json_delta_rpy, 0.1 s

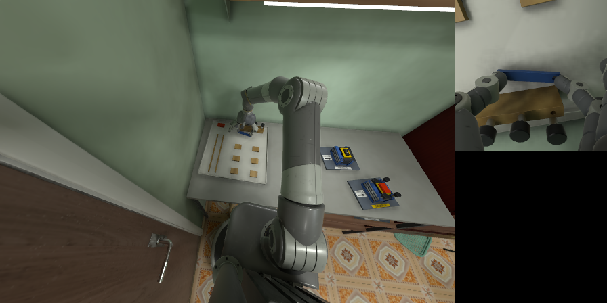R 673 217 42, 0 0 -100, 17 99 0, 67, tips 0 -46 176, 30 99 175, 0 44 178, -30 107 171. Base. Camera 7 173 835, 52 13 -85, 24 -97 0

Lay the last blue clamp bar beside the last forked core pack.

{"arm": {"position": {"x": -0.2, "y": -0.5, "z": 9.2}, "rotation": {"roll": 0.0, "pitch": 0.0, "yaw": -0.2}, "grip": 0.34}}
